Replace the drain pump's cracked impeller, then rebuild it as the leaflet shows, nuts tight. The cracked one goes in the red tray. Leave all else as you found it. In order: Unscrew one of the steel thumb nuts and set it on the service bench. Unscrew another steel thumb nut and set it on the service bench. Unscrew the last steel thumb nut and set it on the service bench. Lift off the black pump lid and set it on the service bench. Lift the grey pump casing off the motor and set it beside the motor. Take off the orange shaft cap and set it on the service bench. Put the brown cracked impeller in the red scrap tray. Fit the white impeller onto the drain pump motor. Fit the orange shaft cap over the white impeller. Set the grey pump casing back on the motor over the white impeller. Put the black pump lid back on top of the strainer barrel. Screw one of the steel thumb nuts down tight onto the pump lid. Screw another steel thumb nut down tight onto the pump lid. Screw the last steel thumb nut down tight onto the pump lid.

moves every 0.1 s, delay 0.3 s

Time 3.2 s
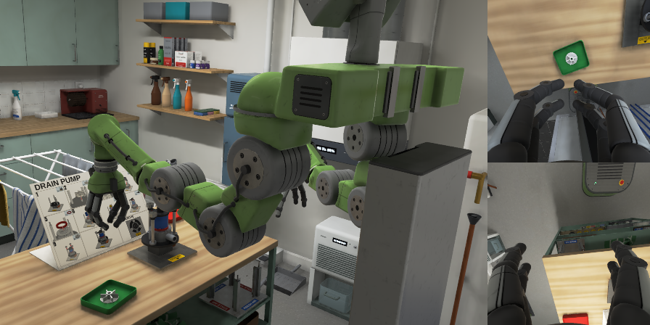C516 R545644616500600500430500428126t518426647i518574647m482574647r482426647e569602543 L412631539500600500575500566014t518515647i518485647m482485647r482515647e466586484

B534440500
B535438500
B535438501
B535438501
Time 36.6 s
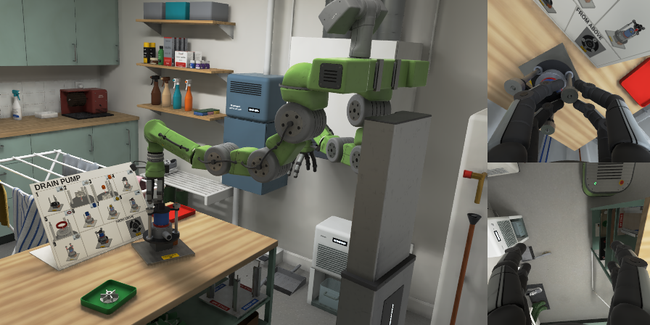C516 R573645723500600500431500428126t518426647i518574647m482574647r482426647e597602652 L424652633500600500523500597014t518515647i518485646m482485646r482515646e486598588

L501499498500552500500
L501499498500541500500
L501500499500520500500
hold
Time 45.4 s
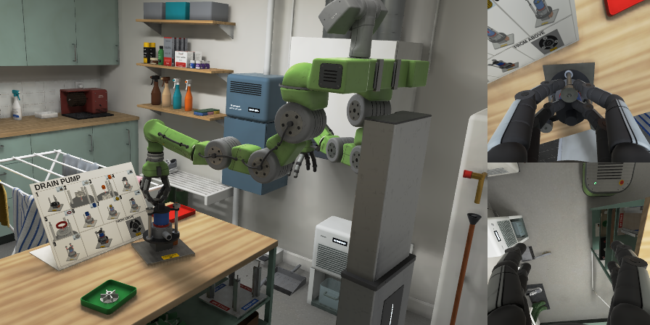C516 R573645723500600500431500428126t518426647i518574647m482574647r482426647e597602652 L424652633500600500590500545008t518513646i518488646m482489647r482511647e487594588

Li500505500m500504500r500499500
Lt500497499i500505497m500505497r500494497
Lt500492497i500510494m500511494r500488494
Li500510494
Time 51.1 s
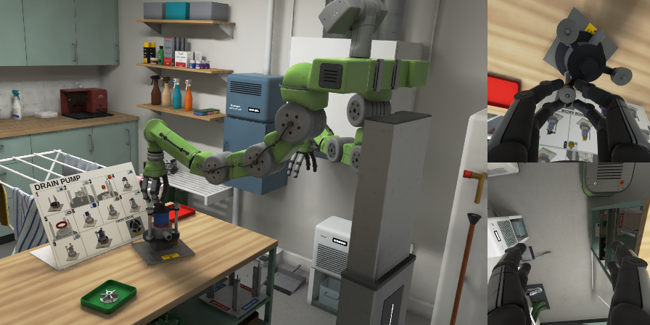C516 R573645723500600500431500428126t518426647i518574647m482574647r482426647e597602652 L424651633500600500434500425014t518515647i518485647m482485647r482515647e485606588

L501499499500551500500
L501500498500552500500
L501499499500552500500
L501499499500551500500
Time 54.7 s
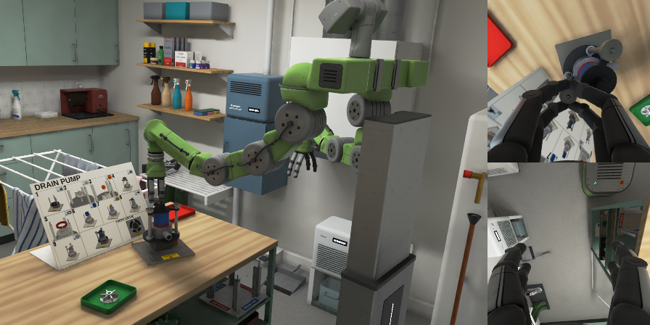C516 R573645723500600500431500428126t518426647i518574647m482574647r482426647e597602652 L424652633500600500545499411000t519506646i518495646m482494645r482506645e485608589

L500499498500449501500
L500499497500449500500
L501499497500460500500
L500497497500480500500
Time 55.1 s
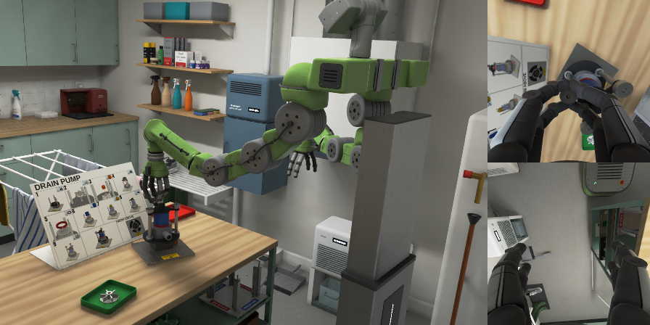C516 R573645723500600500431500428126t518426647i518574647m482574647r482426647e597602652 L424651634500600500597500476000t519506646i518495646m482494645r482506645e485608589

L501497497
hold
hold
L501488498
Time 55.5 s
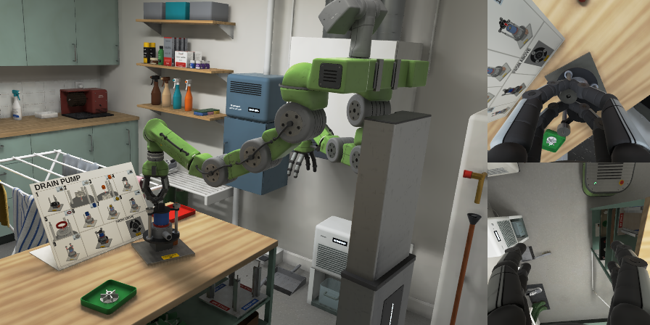C516 R573645723500600500431500428126t518426647i518574647m482574647r482426647e597602652 L424651633500600500600500503000t519506646i518495646m482494645r482506645e484608589

L502479498500502500500
L507481499500509500500
L516490501500518500500t500491496i500513493m500512494r500488494
L528495505500530500500t500493497i500511495m500510496r500490496e517502501
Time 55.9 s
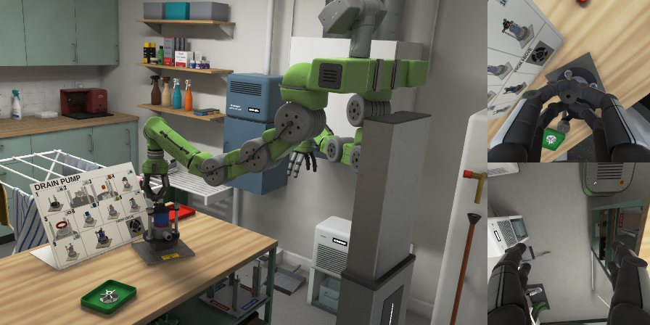C516 R572645723500600500431500428126t518426647i518574647m482574647r482426647e597602652 L424646633500600500600500501000t519506646i518495646m482494645r482506645e484607590

L538497508500541500500t500491496i500513493m500512494r500488494e525498499
L544499509499547500500t500490495i500515492m500513493r500487493e530492496
L545500509499549499500e531487495
L544505509500550499500e529491494
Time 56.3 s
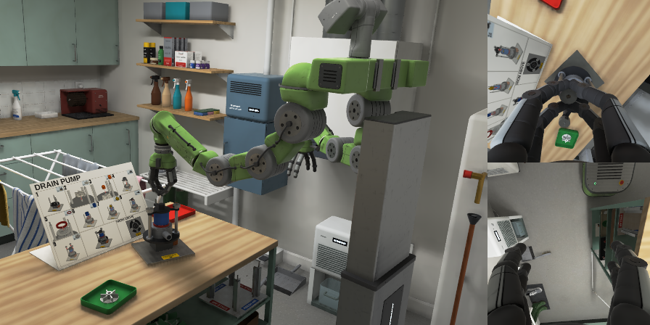C516 R572645723500600500431500428126t518426647i518574647m482574647r482426647e597602652 L435644635499600500592501461000t519507646i518495646m482494645r482506645e491608589

L541512509500550499500m500513494r500486494
L536522507499550499500
L530530506500549499500
L523537504500549499500
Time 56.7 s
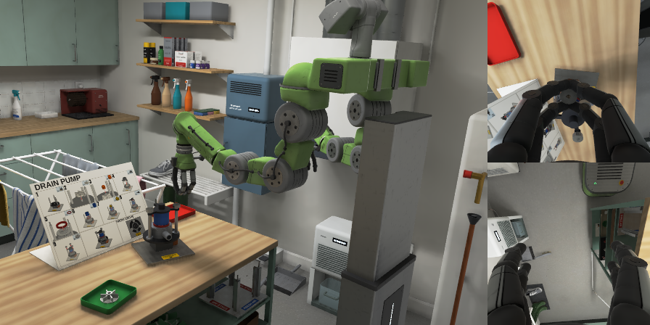C516 R573645723500600500431500428126t518426647i518574647m482574647r482426647e597602652 L455647640499600500533500406000t519506646i518495646m482495645r482506645e505606586

L517540503500550500500
L512542502500549500500
L510543501501549500500
L507543500501549500500
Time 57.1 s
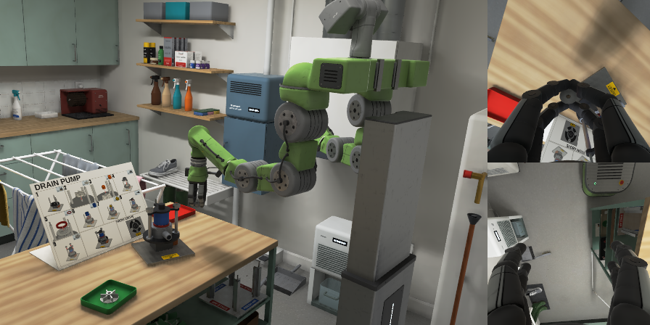C516 R573645723500600500431500428126t518426647i518574647m482574647r482426647e597602652 L464664642500600499460499408000t519506646i518495646m482494645r482506645e512613583

L505543499501549500500
L502540499501546500500
L501535499501539500500
L500526499501523501500
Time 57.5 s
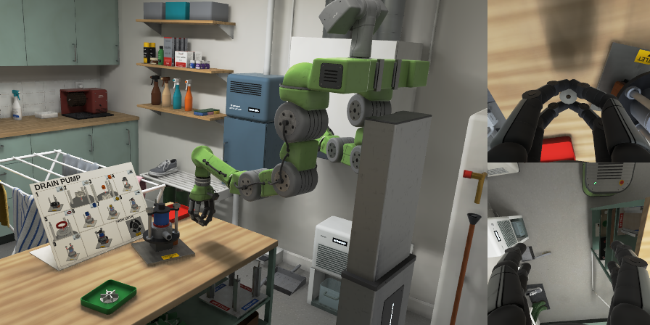C516 R573645723500600500431500428126t518426647i518574647m482574647r482426647e597602652 L467683643501600500409500459000t519506646i518495646m482494645r482506645e514618582

L500517498501508501500
hold
L501501498t500492497i500512494m500511495r500489495
Lt500493497i500510495m500509496r500491496
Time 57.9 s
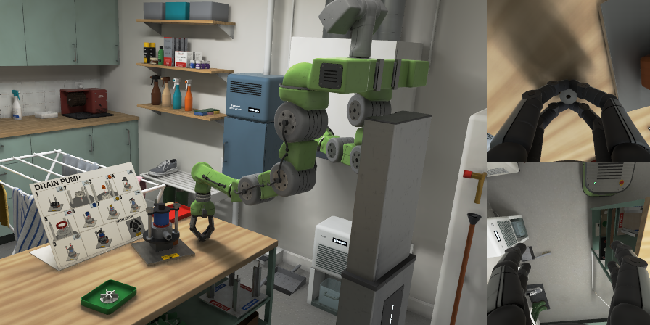C516 R573645723500600500431500428126t518426647i518574647m482574647r482426647e597602652 L467693643500600500401500486000t519506646i518495646m482494645r482506645e514621582

L500499499500500500500
hold
Lt500493497m500509496r500491496
Lt500497498i500505497m500505498r500495498
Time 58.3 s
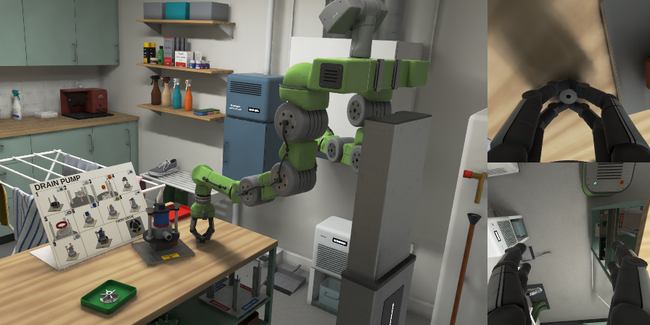C516 R573645723500600500431500428126t518426647i518574647m482574647r482426647e597602652 L467693643500600500401500486000t519507646i518495646m482494645r482506646e514621582

Lt500503500i500497500m500497500r500503500
Lt500508501i500491501m500492501r500508501
Li500490501m500491501r500508501
Li500490501m500492501r500507501
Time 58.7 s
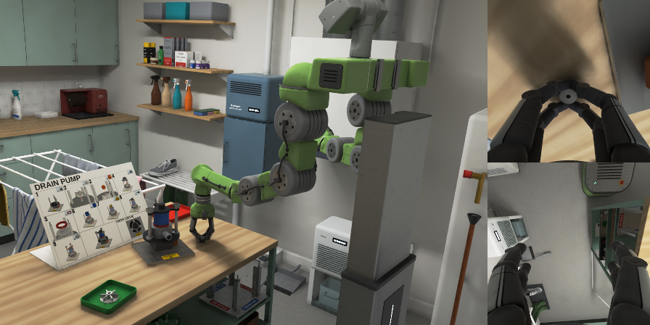C516 R573645723500600500431500428126t518426647i518574647m482574647r482426647e597602652 L467693643500600500401500486000t519508646i518494646m482494645r482507646e514621582

Li500495500r500503500
L500500499i500499500m500499500
hold
Li500501500
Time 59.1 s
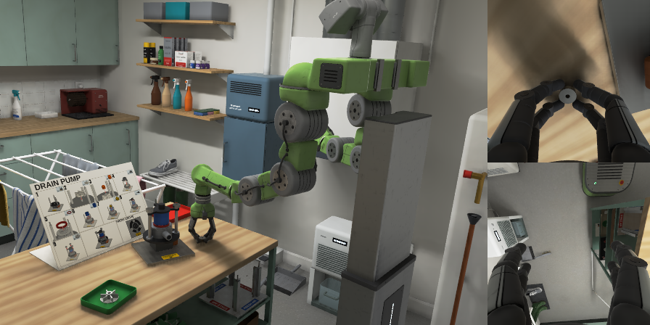C516 R573645723500600500431500428126t518426647i518574647m482574647r482426647e597602652 L467693643500600500401500486015t519515647i518484647m482484647r482515646e514621582

Lm500501500
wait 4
L500500499
hold
hold
hold
L500499499t499501500
L500492499
L500483499500502500500
L500471498500512500500
L500461498500524500500
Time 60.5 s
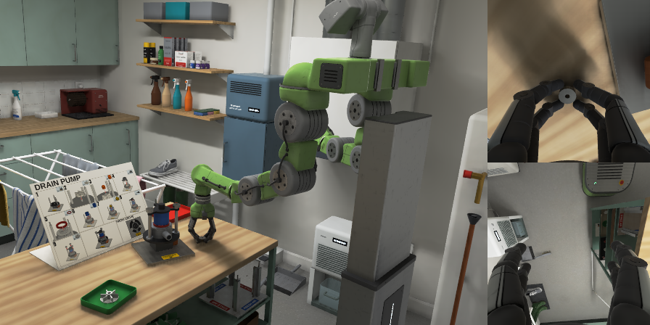C516 R573645723500600500431500428126t518426647i518574647m482574647r482426647e597602652 L467692643500600500401500486014t518515647i518485647m482485647r482515646e514621582

L498453497500532500500
L496450495499536500500e496473502
L492449493499538499500
L489450491499539499500
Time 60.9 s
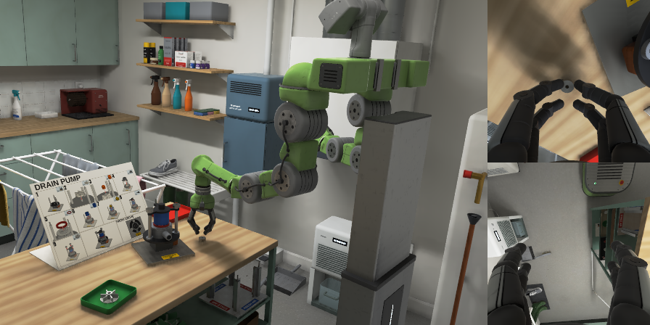C516 R573645723500600500431500428126t518426647i518574647m482574647r482426647e597602652 L467679643500600501401500510014t518515647i518485647m482485647r482515646e515616581

L485453488499539500500
L480457484499538500500
L475464480500536499500
L470472477500535499500
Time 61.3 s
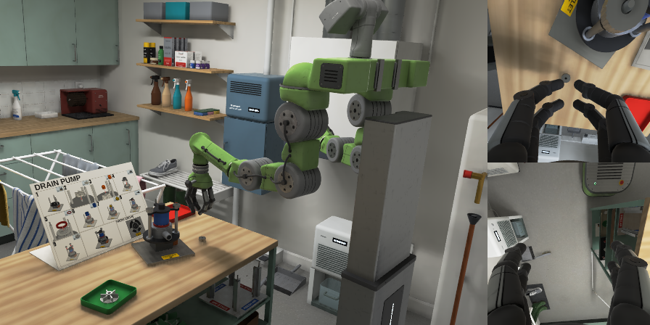C516 R573645723500600500431500428126t518426647i518574647m482574647r482426647e597602652 L463658640500600500421499562014t518515647i518485647m482485647r482515646e512603581

L466482473499535500500
L462489471500536501500e480487495
L460496470500537500500e477495495
L459500469500538500500e476497495
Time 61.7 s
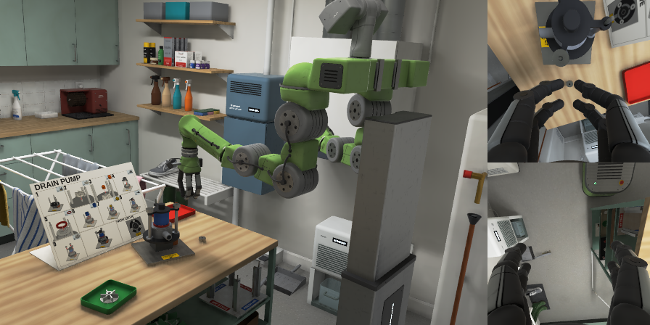C516 R573645723500600500431500428126t518426647i518574647m482574647r482426647e597602652 L451644632500600500464500593014t518515647i518485647m482485647r482515646e506593579

Re499499501 L461502469500537501500e476499495
L464504472500535501500
L473507478500528501500
L482508485500520501500
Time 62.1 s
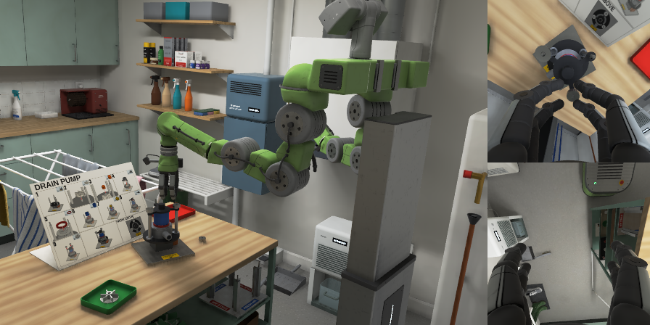C516 R573645723500600500431500428126t518426647i518574647m482574647r482426647e597602652 L433643619501600500519500598014t518515647i518485647m482485647r482515646e496591577

L492506493500511501500
hold
hold
hold
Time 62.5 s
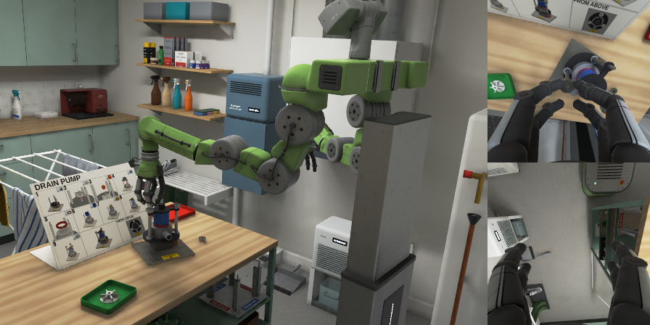C516 R572645723500600500431500428126t518426647i518574647m482574647r482426647e597602652 L422646611501600500553500585014t518515647i518485647m482485647r482515646e490590575

hold
hold
L502507500
L503513500
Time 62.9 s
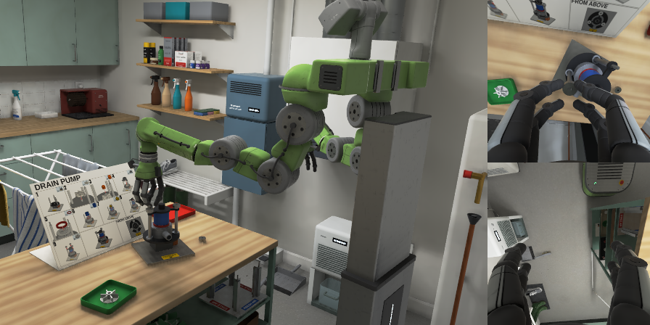C516 R573645723500600500431500428126t518426647i518574647m482574647r482426647e597602652 L422646611500600500554500584014t518515647i518485647m482485647r482515646e490590575

L502514500
L501511500
L501507499
hold
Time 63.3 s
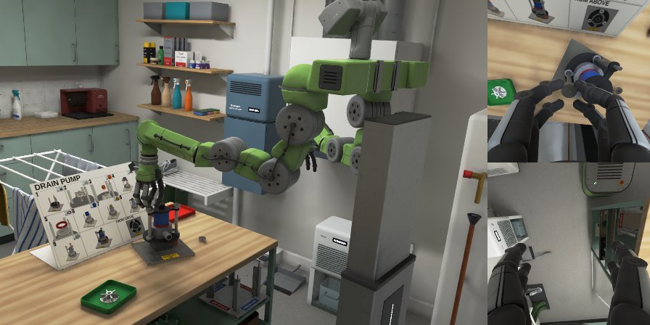C516 R572645723500600500431500428126t518426647i518574647m482574647r482426647e597602652 L423650611500600500554500584014t518515647i518485647m482485647r482515646e491592575

hold
hold
hold
Lt501497500i500503500m500503500r500498500
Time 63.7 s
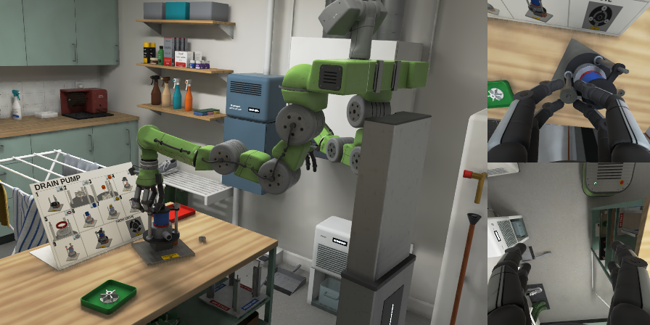C516 R573645723500600500431500428126t518426647i518574647m482574647r482426647e597602652 L423653611500600500554500584014t518515647i518485647m482485647r482515646e491593575

Lt501495500i500505500m500505500r500496500
Lt500495500i500505500m500505500r500496500
Lt500495500i500505500m500505500r500495500
Lt500495500i500505500m500505500r500495500
Lt500499500i500505500m500501500r500495500
Li500501500r500498500
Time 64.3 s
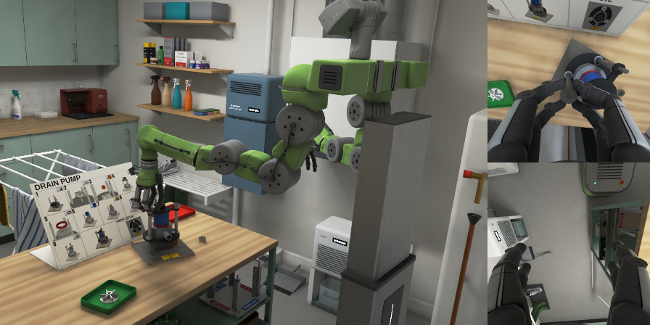C516 R573645723500600500431500428126t518426647i518574647m482574647r482426647e597602652 L423653612500600500554500584004t518510647i518490647m482489647r482511646e491593575

Lt500494497i500508496m500509496r500493497
Lt500488495i500515493m500516493r500486493
Lt500485492i500520489m500521489r500481489
L501498499500497500500t500488494r500482491
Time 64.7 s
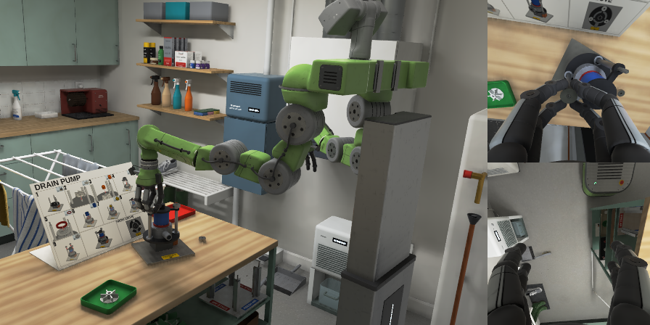C516 R573645723500600500431500428126t518426647i518574647m482574647r482426647e597602652 L423653611500600500554500584001t519508647i518492647m482491647r482509647e491593575

L501498499500478500500t499492497i500513494m500511495r500488495
L501498499500456500500
L501498499500446501500t499492496i500514493m500512494r500487494
L501499500500444501500t500491496i500514493m500515493r500485493
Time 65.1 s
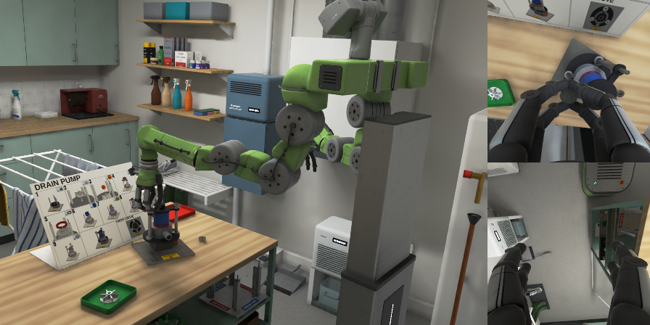C516 R572645723500600500431500428126t518426647i518574647m482574647r482426647e597602652 L423653611500600500542500591000t519505645i518494646m482495645r482507646e491594575

L501498500500444500500t500490495i500515492m500515492r500485492
L501498499500448500500i500516492m500516492r500484492
L501498499500467500500t499490495i500517491
L501498499500488500500
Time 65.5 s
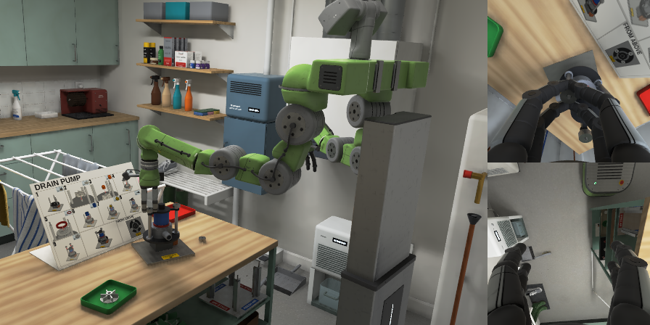C516 R573645723500600500431500428126t518426647i518574647m482574647r482426647e597602652 L423653611500600500462500593000t519502645i518496645m482497644r482504645e491599575

Lt499491495i500514492m500513493r500487493
Lt499493496i500512494m500510495r500490494
hold
Lr500490495
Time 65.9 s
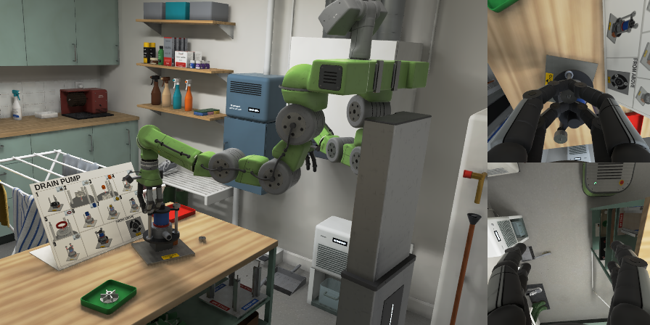C516 R573645723500600500431500428126t518426647i518574647m482574647r482426647e597602652 L423653611500600500437500578000t520502645i518497645m482498645r482503645e490600575

hold
L501498500t499493497
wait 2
L501498499500478500500
L501498499500456500500t499492496i500513493m500511494r500488494
L501498500500447500500t499491495i500515492m500513493r500487493
L501498499500447500500t499489494i500516491m500515492r500485492
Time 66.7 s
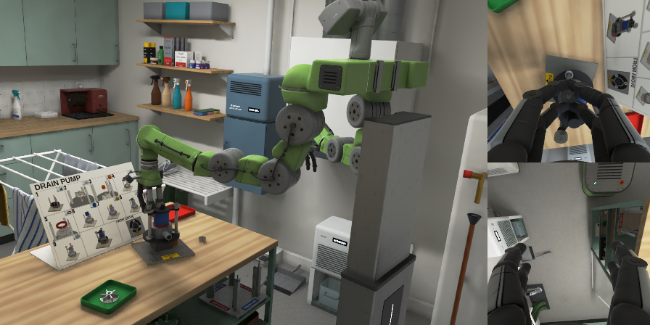C516 R572645723500600500431500428126t518426647i518574647m482574647r482426647e597602652 L423653611500600500434500575000t520502645i518497646m482498645r482504645e490601575

L501498499500447500500i500518490m500516491r500484491
L501498499500446500500
L501498499500446500500
L501498499500447500500
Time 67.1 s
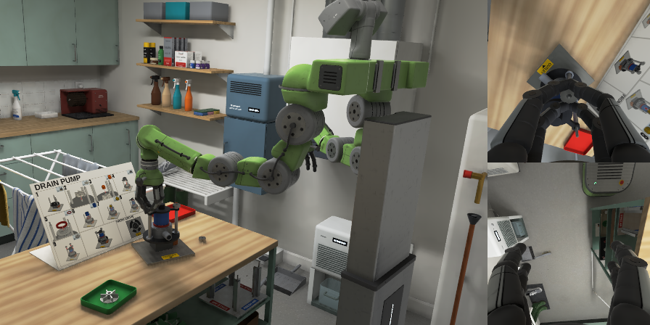C516 R572645723500600500431500428126t518426647i518574647m482574647r482426647e597602652 L423653612500600500400500498000t520502645i518496645m482498645r482503645e490605576

L501498499500447500500
L501498499500447500500i500517491
L501498499500446500500
L502498499500446500500
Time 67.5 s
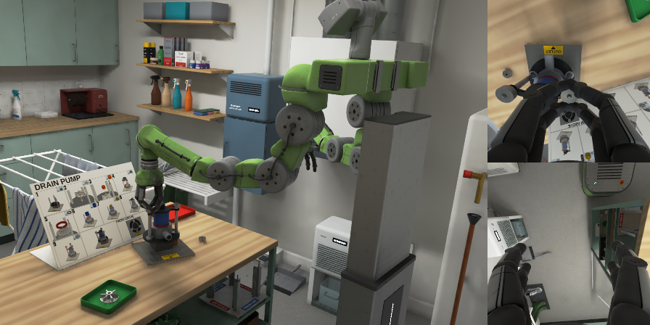C516 R572645723500600500431500428126t518426647i518574647m482574647r482426647e597602652 L423653612500600500425500434000t520503645i518497645m482498645r482503645e489608576

L502498499500447500500
L502498499500447500500
L502498499500447500500
L502498499500447500500
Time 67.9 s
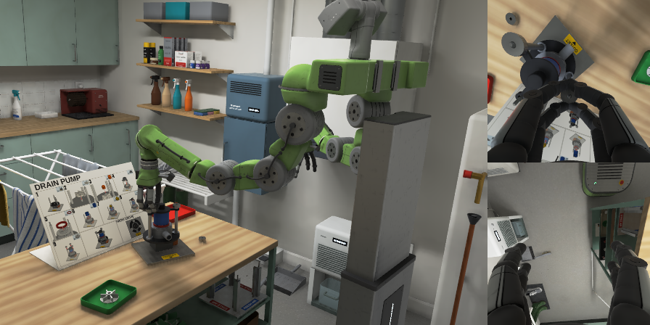C516 R572645723500600500431500428126t518426647i518574647m482574647r482426647e597602652 L423653612500600500495500400000t520503645i518497646m482498645r482503645e488611576

L502498499500447500500
L502498499500446500500
L502498499500446500500
L502498499500447500500i500518490
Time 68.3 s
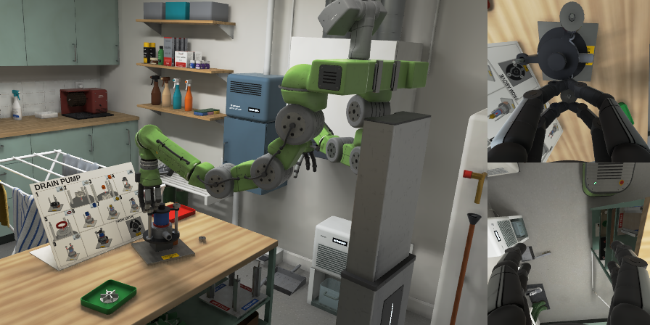C516 R572645723500600500431500428126t518426647i518574647m482574647r482426647e597602652 L422653612500600500568500426000t520502645i518496646m482497645r482503645e487614577

L502498500500447500500t498489494
L502498500500451500500
L502498500500469500500
Lm500517491
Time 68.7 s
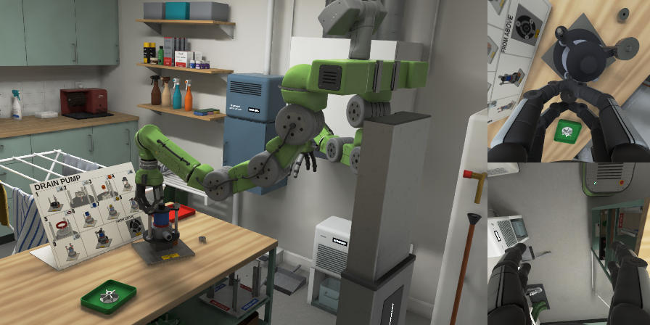C516 R572645723500600500431500428126t518426647i518574647m482574647r482426647e597602652 L422653611500600500600500498000t520502645i518496646m482497645r482503645e487616577

hold
L502498500500500501500t499490495i500516491m500515492r500486493
Lt499489494i500518490m500517491r500485492
Lt499490496i500515492m500514493r500487494
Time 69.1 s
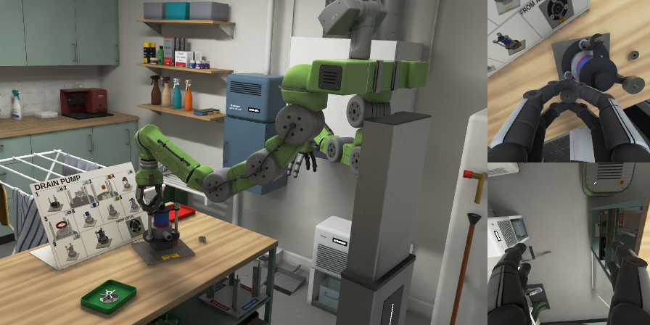C516 R572645723500600500431500428126t518426647i518574647m482574647r482426647e597602652 L423653611500600500594499535000t520503645i518496646m482497645r482503645e487617577

Lt499490495i500516491m500515492r500487492
Lt499496497i500510494m500508495r500492495
L502497500500503500500t499506499i500498498m500497499r500503499
L502497500500521500500t499512501i500490501m500489501r500511502
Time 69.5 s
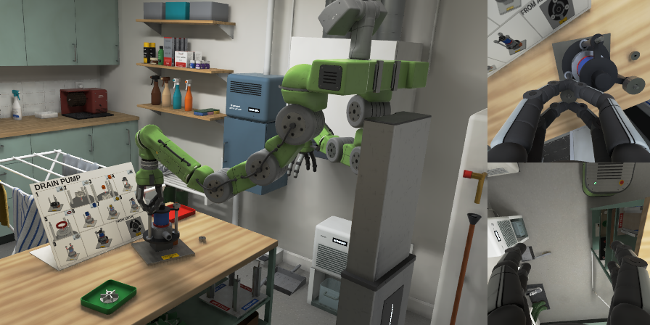C516 R572645723500600500431500428126t518426647i518574647m482574647r482426647e597602652 L423652611500600500594500535000t520502646i518496646m482497645r482503645e487617577

L502497500500541500500t499513502i500488501m500487502r500512502
L502497500500551500500t499510502i500489502m500487503r500511502
L501499499500553500500t499504501i500495501m500491502
L501500499500552500500t499500500i500499500m500498500r500501500
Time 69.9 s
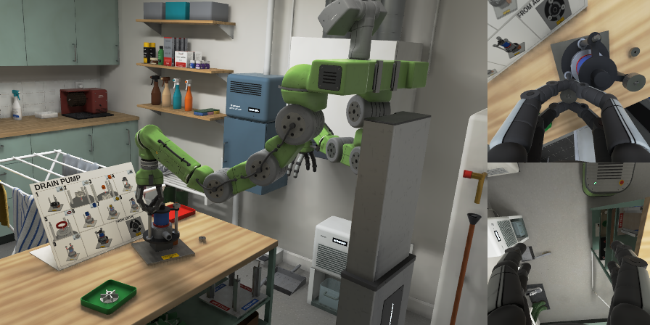C516 R572645723500600500431500428126t518426647i518574647m482574647r482426647e597602652 L423652612500600500600500506007t519512646i518489646m482490645r482511646e487616577

L501500498500552500500t500499500i500501500m500501500
L501499499500552500500m500503500
L501499499500552500500m500502500
L501499499500552500500
